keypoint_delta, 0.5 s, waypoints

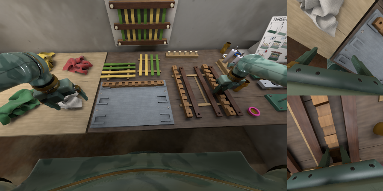R 466 488 346, 1 100 0, 100 -1 4, 30. L -333 392 213, 0 100 0, 91 0 42, 110. Base. Camera 520, 0 84 54, 100 0 0

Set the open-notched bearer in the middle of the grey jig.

R432443492529500499469501506 L500500500 B500500500
